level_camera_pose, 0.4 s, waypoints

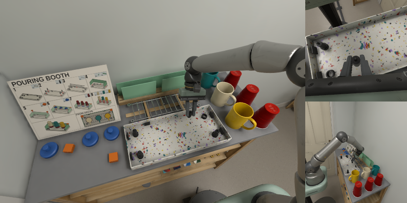R 174 578 385, 1 85 -53, -100 -1 -4, 19. Base. Camera 682, -1 78 62, 100 1 0
R544645346501585447400499496019 B500500500

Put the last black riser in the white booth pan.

R566650355512586451403500477016
